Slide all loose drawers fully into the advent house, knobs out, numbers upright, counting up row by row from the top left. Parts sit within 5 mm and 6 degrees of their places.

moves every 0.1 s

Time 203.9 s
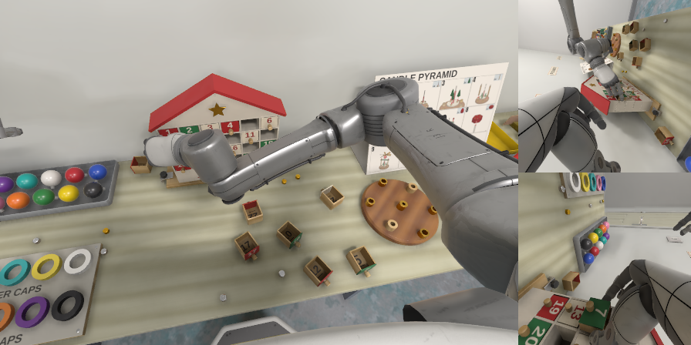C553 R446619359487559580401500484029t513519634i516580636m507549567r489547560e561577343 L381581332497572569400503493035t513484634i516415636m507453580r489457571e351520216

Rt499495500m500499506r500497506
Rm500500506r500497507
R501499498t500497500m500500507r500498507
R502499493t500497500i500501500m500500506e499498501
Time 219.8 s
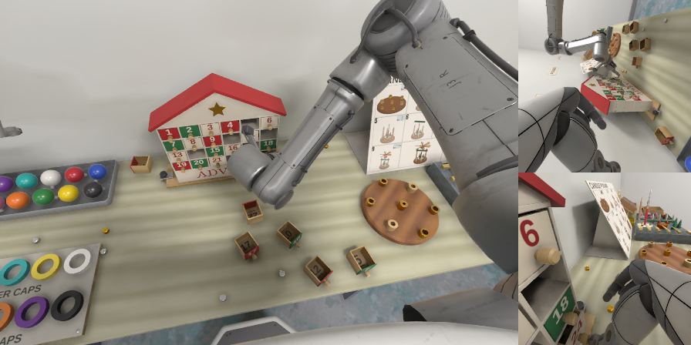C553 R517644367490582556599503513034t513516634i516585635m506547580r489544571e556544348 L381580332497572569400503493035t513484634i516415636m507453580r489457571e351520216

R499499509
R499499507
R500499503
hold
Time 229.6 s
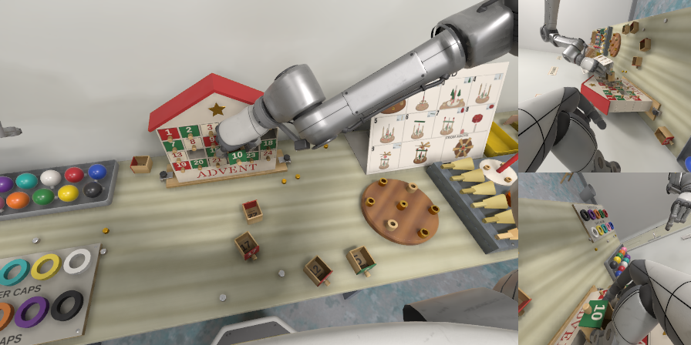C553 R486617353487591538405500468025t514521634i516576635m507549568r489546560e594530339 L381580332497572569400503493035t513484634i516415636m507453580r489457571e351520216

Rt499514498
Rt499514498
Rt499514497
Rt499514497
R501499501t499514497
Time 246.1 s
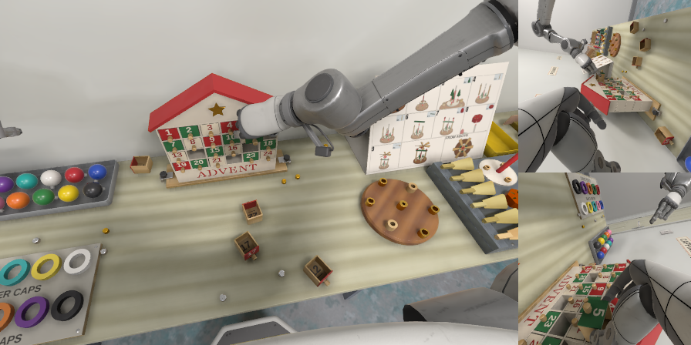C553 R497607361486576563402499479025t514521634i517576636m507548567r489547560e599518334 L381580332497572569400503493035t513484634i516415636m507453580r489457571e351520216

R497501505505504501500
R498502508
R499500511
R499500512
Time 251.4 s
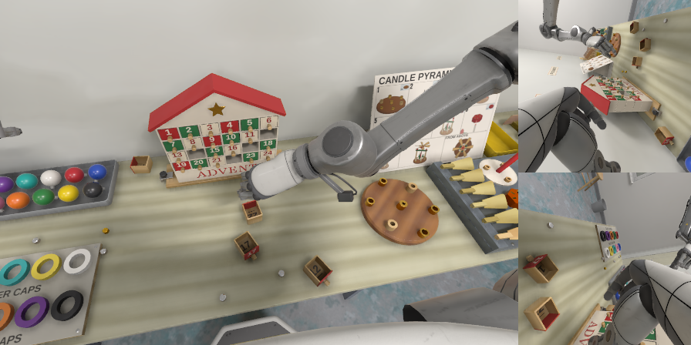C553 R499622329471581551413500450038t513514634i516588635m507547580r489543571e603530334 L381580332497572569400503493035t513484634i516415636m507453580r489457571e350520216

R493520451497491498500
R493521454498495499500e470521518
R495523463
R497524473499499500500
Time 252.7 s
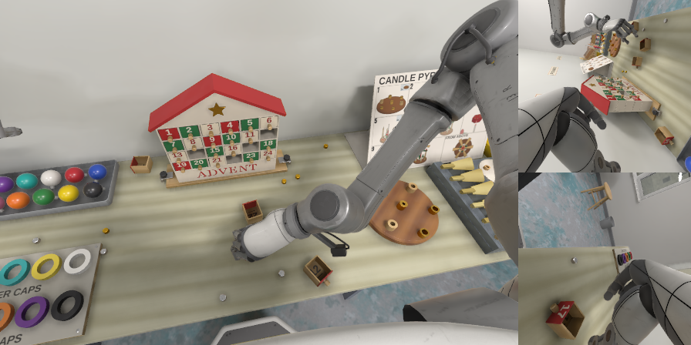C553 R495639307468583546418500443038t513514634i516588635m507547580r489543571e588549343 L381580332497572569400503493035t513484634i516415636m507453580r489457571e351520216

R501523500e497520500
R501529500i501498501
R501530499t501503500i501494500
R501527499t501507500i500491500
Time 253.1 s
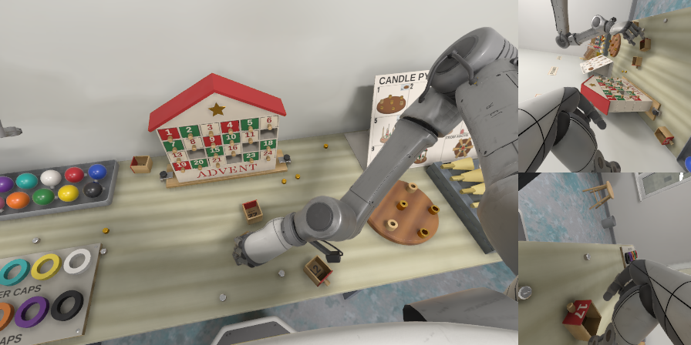C553 R495650307468583546418500443036t513514634i516586636m507547580r489543571e588558342 L381580332497572569400503493035t513484634i516415636m507453580r489457571e351520216

R501521499t502509500i500490500
R501515499t502508500i500494500
R501508499t501508500i500495500
Rt499500499
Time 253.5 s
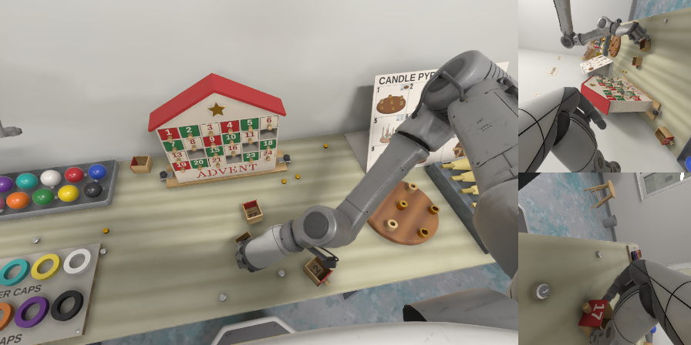C553 R495657307468583546418500443026t514521634i516579636m507547580r489543571e589565341 L381580332497572569400503493035t513484634i516415636m507453580r489457571e351520216

Rt500504499i501490498m500500497r500500498
Rt500510498i502485497r500500497
Rt501512498i502487497m500500496r500500497
Rt501516497i501486497m500500497r500500497
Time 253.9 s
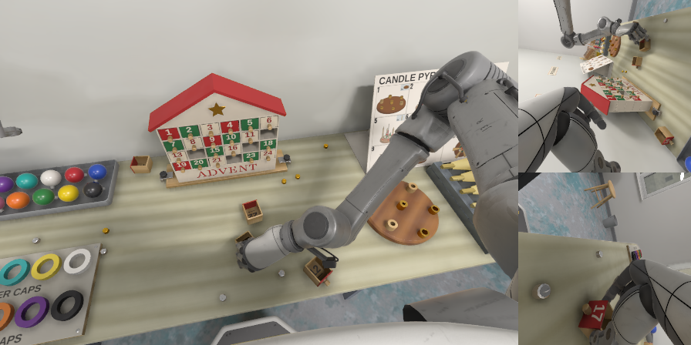C553 R495657307468583546418500443026t514520634i517576635m507547577r489543569e589565341 L381580332497572569400503493035t513484634i516415636m507453580r489457571e351520216

Rt501516497m500500497r500500497
Rt501516497m500500497r500500497
Rt501515497i502486497m500500497r500501497
Rt501515497m500500497r500501497
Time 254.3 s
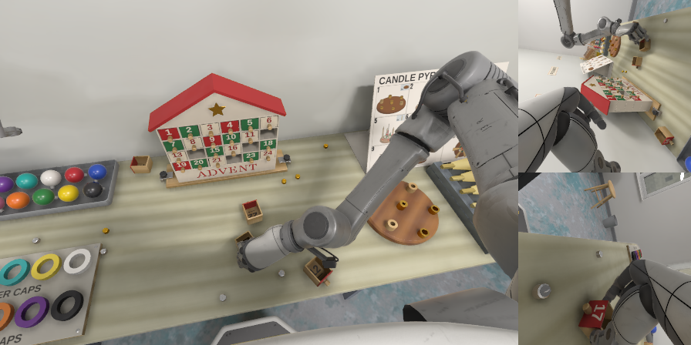C553 R495657307468583546418500443025t514521634i516576635m507547573r489544565e589565341 L381580332497572569400503493035t513484634i516415636m507453580r489457571e351520216

Rt501515498m500500497r500501497
Rt501514498m500500497r500501497
Rt501515498m500500497
R500499500t501515497m500501498r500501498
Rt501515497r500502499
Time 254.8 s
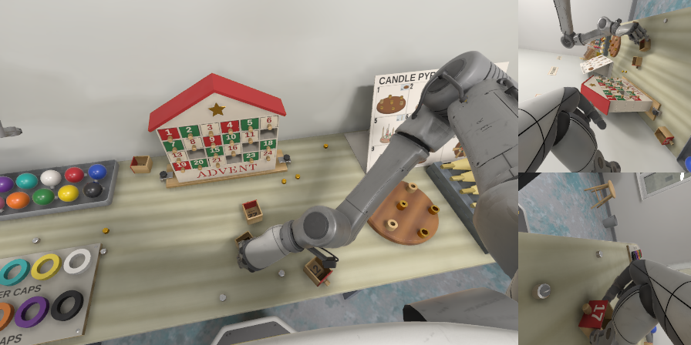C553 R495657307468583546418500443025t514521634i516576635m507548568r489545561e589565341 L381580332497572569400503493035t513484634i516415636m507453580r489457571e351520216

Rt501515497m500501499
Rt501515497
Rt501515497
R501495499t501515497
R501489499t501514498e497488503
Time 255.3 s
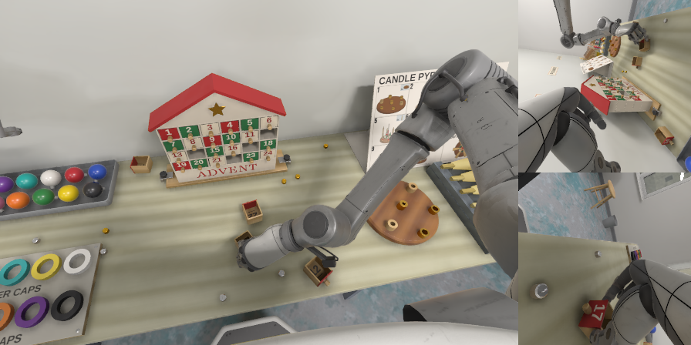C553 R495656307468583546418500443025t514521634i516576635m507549567r489547560e588565341 L381580332497572569400503493035t513484634i516415636m507453580r489457571e351520216

R501479501t501514498
R501470504t501515497
R502468511499502499500t501515497
R502471518499504499500t501515497
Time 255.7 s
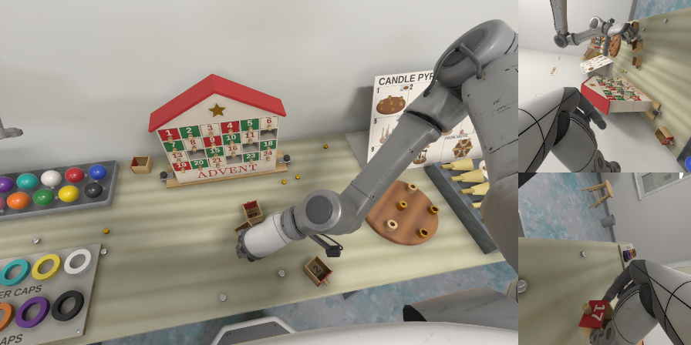C553 R495647309469583545418500443025t514521634i516576635m507549567r489547560e589554342 L381581332498572569400503493035t513484634i516415636m507453580r489457571e351520216

R503476528498505498500t501515497
R504480538496507498500t501515497e513466496
R504481546496509498500t501514497
R504480550496509498500t501514498
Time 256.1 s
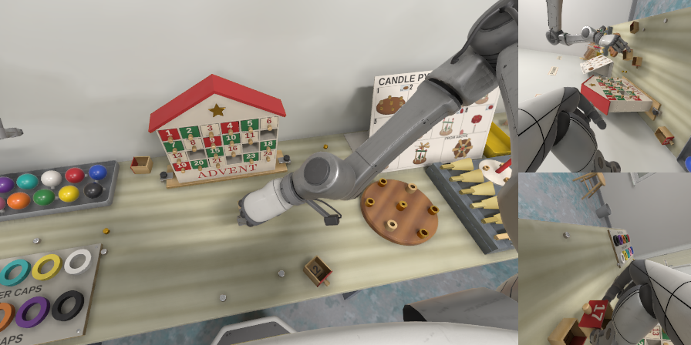C553 R497638327477587544412500453025t514521634i516576635m507549567r489547560e593541340 L381581332497572569400503493035t513484634i516415636m507453580r489457571e351520216

R505479552495509497500t501515497
R505479552495510497500t501515497
R504482547496509498500t501515497
R503485541497507499500t501515498
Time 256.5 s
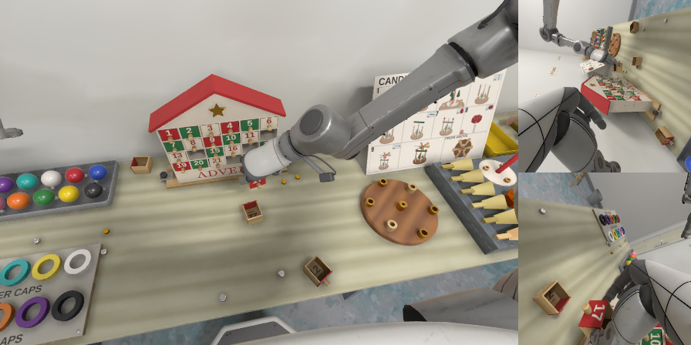C553 R498630347485590540407500464025t514521634i516576635m507549567r489547560e597531338 L381581332497572569400503493035t513484634i516415636m507453580r489457571e351520216

R502490532498505499500t501515498
R501494523t501515498
R500497513500502500500t501515497
R500499505t501515497
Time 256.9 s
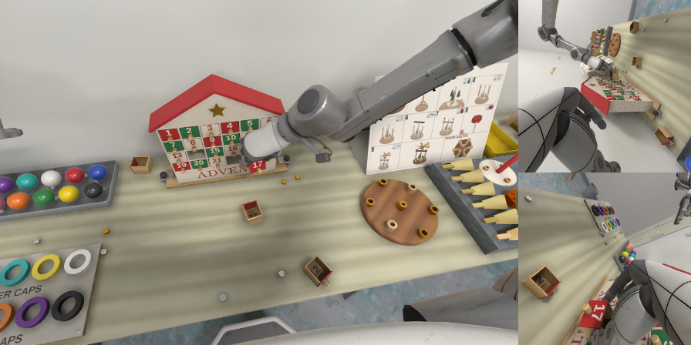C553 R498628355487591539405500468025t514521634i516576635m507549567r489547560e596528337 L381581332497572569400503493035t513484634i516415636m507453580r489457571e351520216

Rt501515497
Rt501515497
Rt501515497
Rt501514497
R501499500t501514497
R501499502499499500500t501515497
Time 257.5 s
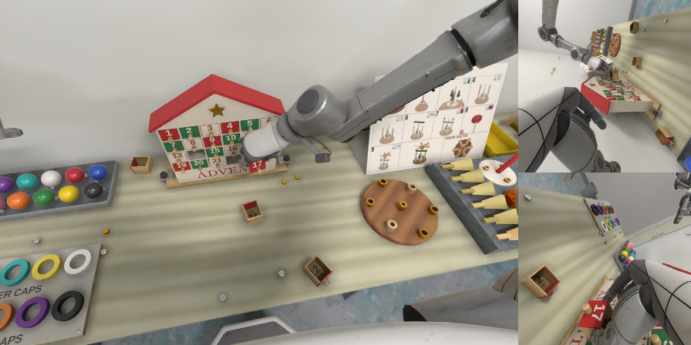C553 R498628356487591539405500468025t514521634i516576635m507549567r489547560e596528338 L381581332497572569400503493035t513484634i516415636m507453580r489457571e351520216

R501498505t501515497
R500499507t501515498
R499499509t501515498
R499499508t501515498
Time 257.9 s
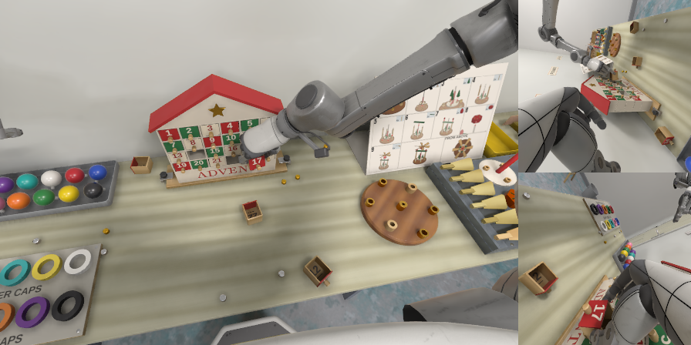C553 R498628359487592538405500467025t514521634i516576635m507549567r489547560e595529338 L381581332497572569400503493035t513484634i516415636m507453580r489457571e351520216

R500498505t501515497
R501498503500501500500t501515497
R502497502501502501500t501515497
R501499500505505502500t501515497
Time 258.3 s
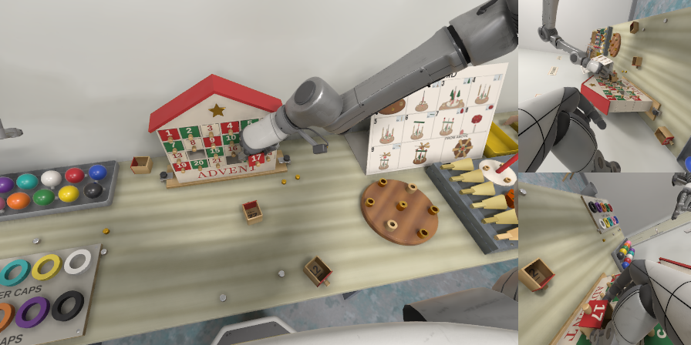C553 R498627361487591538405500469025t514521634i516576635m507549567r489547560e595529338 L381581332498572569400503493035t513484634i516415636m507453580r489457571e351520216

R499502499508508502500t501515497
R497503499510510503500t501514497
R496503500510509503500t501514497e493509504
R496503503508507502500t501515497
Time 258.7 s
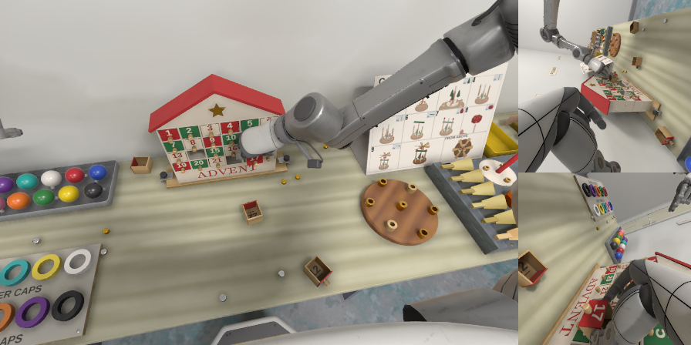C553 R497628361489586549402500479025t514521634i516576635m507549567r489547560e595532339 L381581332497572569400503493035t513484634i516415636m507453580r489457571e351520216

R497502505505505501500t501515497
R498501508t501515498
R499501510t501515498
R499500511t501515498
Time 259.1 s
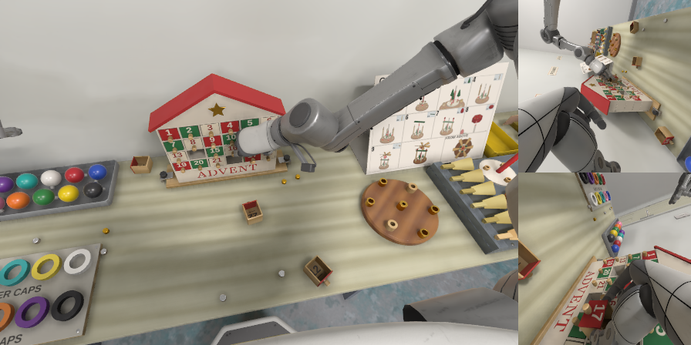C553 R495629365491583555401500485025t514521634i516576635m507549567r489547560e593532340 L381581332497572569400503493035t513484634i516415636m507453580r489457571e351520216

R499499509t501515497
R500499505t501515497
R501499501t501515497
Rt501514497
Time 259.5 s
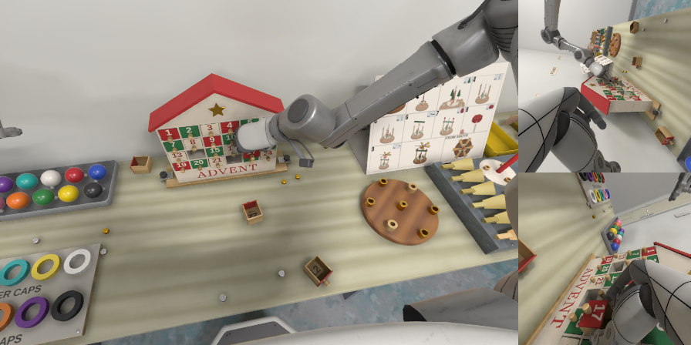C553 R495629368491583555401500485025t514521634i516576635m507549567r489547560e592533340 L381581332497572569400503493035t513484634i516415636m507453580r489457571e351520216

Rt501514497
Rt501515497
Rt501510498i501490498
Rt500502500i500498500
Rt500499500i500501500
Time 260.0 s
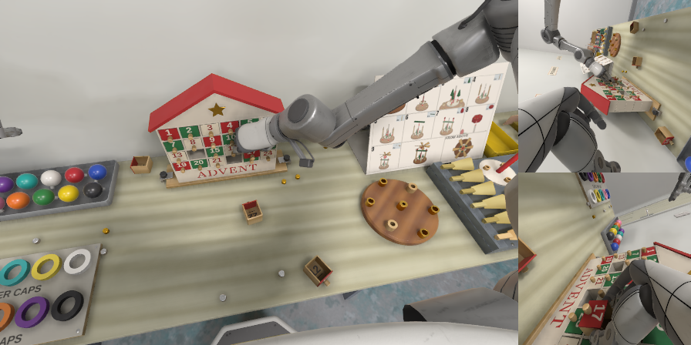C553 R495629368491583555401500485027t514520634i516577636m507549567r489547560e592533340 L381581332497572569400503493035t513484634i516415636m507453580r489457571e351520216

hold
Rt500499500i500501500
Ri500501500
Rt499497500i500504500
Rt499496500
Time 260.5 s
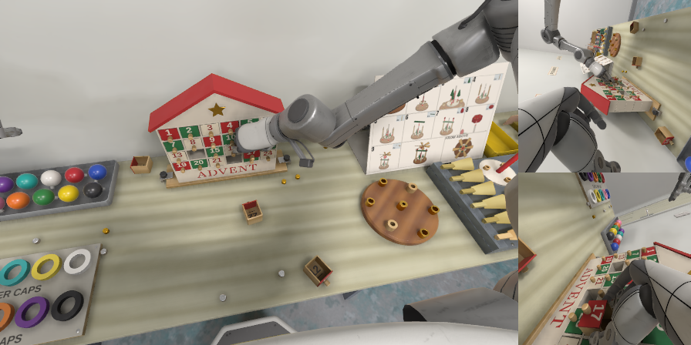C553 R495629368491583555401500485030t513518634i516580636m507549567r489547560e592533340 L381581332497572569400503493035t513484634i516415636m507453580r489457571e351520216

Rt499497500
Rt500499500
R501499498i500503500m500499503r500499502
R502499492m500499507r500497505
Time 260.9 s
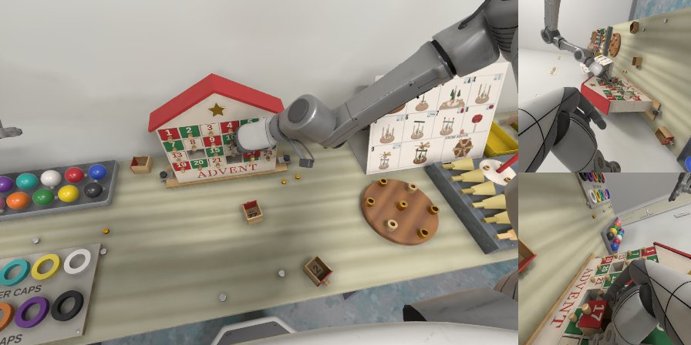C553 R495629367491583555401500485034t513516634i516584635m507548569r489546561e592533340 L381581332497572569400503493035t513484634i516415636m507453580r489457571e351520216

R504499485i500503500m500498508r500497509
R505501479m500499508r500498508
R503503476m500500506
R499506479r500500502
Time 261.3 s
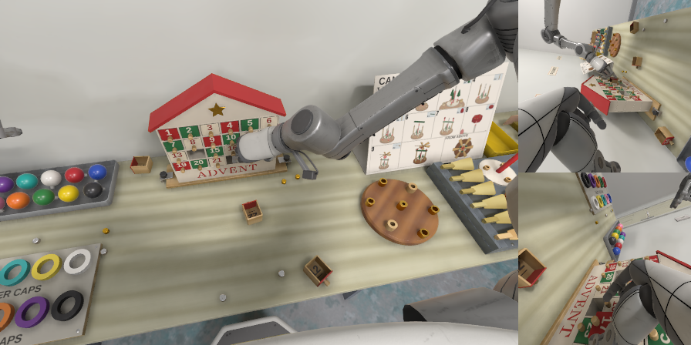C553 R496630360491583555401499485034t513516634i516585635m507547578r489544570e593533340 L381580332498572569400503493035t513484634i516415636m507453580r489457571e351520216

R493508484r500500501
R487509490r500500501e482507508
R484508494e479507508
R486504499m500500501e484504506
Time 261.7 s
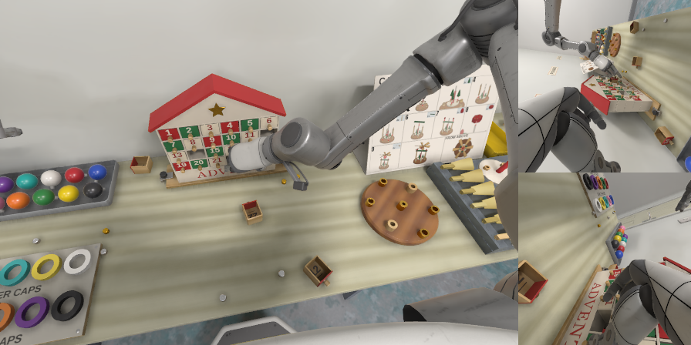C553 R490633356491583555401500485035t513516634i516586635m507547580r489544571e587535342 L381580332497572569400503493035t513484634i516415636m507453580r489457571e351520216

R491501502e488501504
R495498507501500501500e494502502
R498499511503500501500
R499500512505500501500
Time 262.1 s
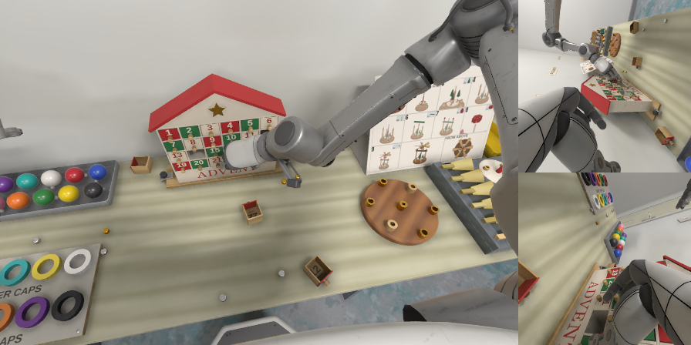C553 R488634359491582557401499485035t513516634i516586635m507547580r489544571e584537343 L381581332497572569400503493035t513484634i516415636m507453580r489457571e351520216

R499500512506500501500
R499500510505500501500
R499500508
R500499504502500500500
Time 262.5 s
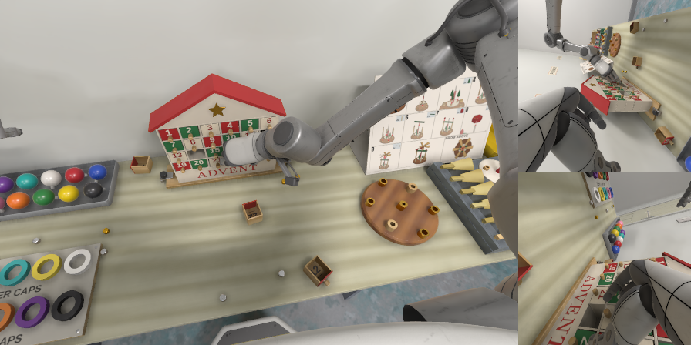C553 R487634363490579561401499485034t513516634i516586635m507547580r489544571e584539344 L381581332497572569400503493035t513484634i516415636m507453580r489457571e351520216

hold
hold
hold
hold
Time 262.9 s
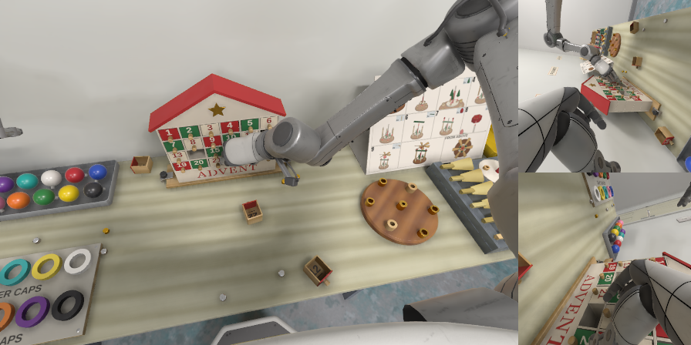C553 R487634363491578562401500485034t513516634i516586635m507547580r489544571e584539344 L381581332497572569400503493035t513484634i516415636m507453580r489457571e351520216

R502498497t500498500i500502500
R504497491t499497500
R507493484500498500500i500502500
R511490479499497500500
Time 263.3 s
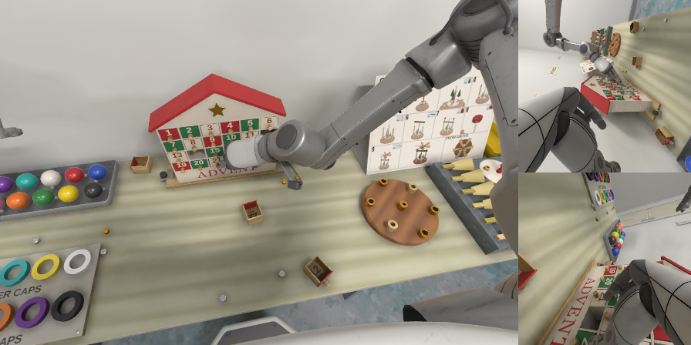C553 R489632359490578562401500484038t513514634i516587635m507547580r489544571e585538343 L381581332498572569400503493035t513484634i516415636m507453580r489457571e351520216

R518490473499495500500e517491493
R525494467499493500500e524495490
R531497461499492500500e532498487
R534500457498491500500e536502484
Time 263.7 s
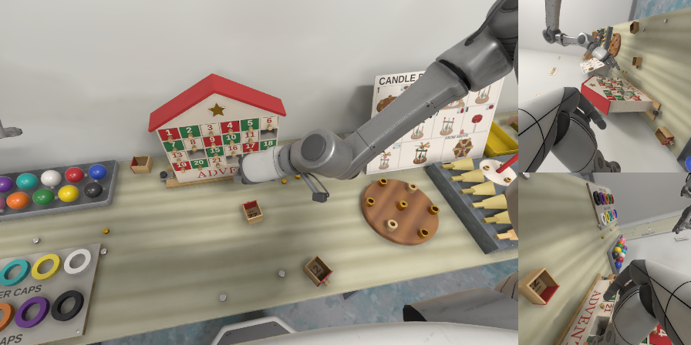C553 R498630345484579559403499474038t512513634i516588635m507547580r489544571e595535339 L381581332498572569400503493035t513484634i516415636m507453580r489457571e351520216

R536501456498490499500
R536501456498490499500
R535501456498490499500
R535501456498490499500e537502474
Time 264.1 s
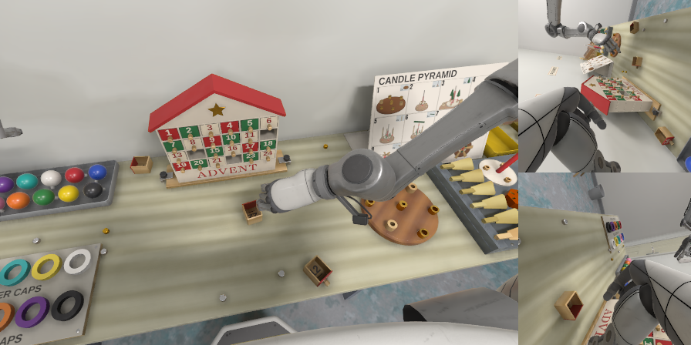C553 R512630327476580555408500461038t512513634i516588635m507547580r489544571e611537330 L381581332498572569400503493035t513484634i516415636m507453580r489457571e350520216

R536501455498489499500e537501470
R536501456498489499500e538501466
R536501456498490499500e538500463
R535501456498490499500
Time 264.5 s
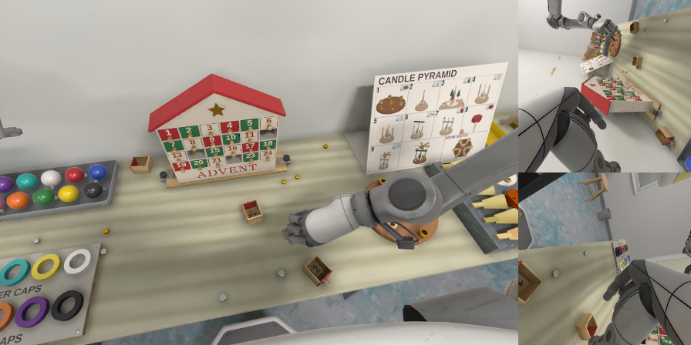C553 R526630310470581550414500448038t512513634i516588635m507547580r489544571e626537317 L381581332498572569400503494035t513484634i516415636m507453580r489457571e350520216

R534503457498490499500
R532505459498490499500
R527510466498492499500
R521515474498494498500
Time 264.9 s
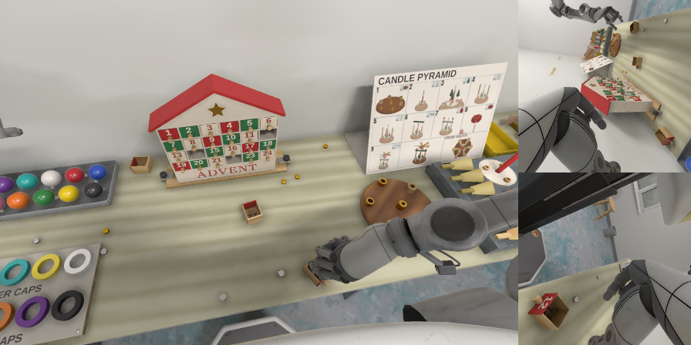C553 R537633295465582545421500438038t512513634i516588635m507547580r489544571e641541297 L381581333498572569400503494035t513484634i516415636m507453580r489457571e350520217

R513518485
R506516493
R502510497500499500500
hold
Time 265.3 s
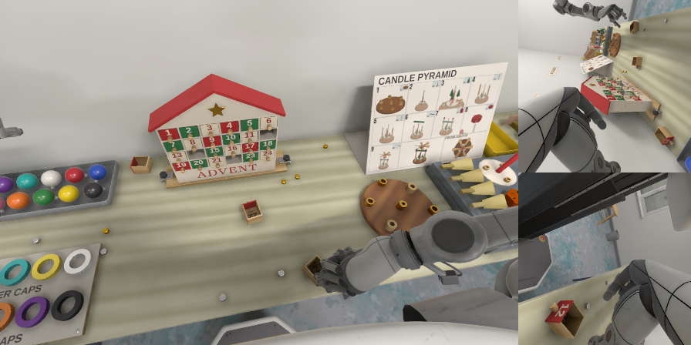C553 R539639292464583543423500436038t512513634i516588635m507547580r489544571e645547291 L381581333497572569400503493035t513484634i516415636m507453580r489457571e350520217

hold
hold
R501506499
R500514499
